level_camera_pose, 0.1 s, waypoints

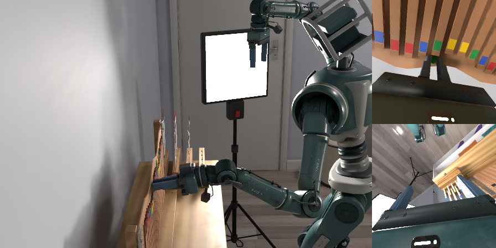R 275 423 1833, 0 100 0, -49 0 -87, 110. L -105 654 1252, -98 18 2, -2 0 -100, 16. Base. Camera 849, -1 35 94, 100 3 0
R569606708500600500451500413110 L474663563402518502498500400016 B500500500

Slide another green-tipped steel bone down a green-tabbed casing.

L479662563402517501499501400021
